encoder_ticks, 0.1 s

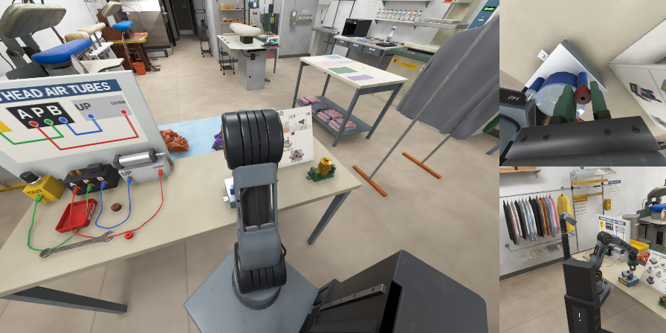R joints 38 15 113 0 51 114, 379 -247 124, 1 0 -100, 47 -88 0, 26. Torso joints 495. Base. Head -48 45. Camera -6 106 665, 47 -52 -71, -74 -67 0
2479,2219,3337,2053,2632,3345,26,495,0,0,2048,1501,2563

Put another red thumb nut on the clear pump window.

2483,2219,3339,2058,2630,3643,15,495,0,0,2048,1503,2563
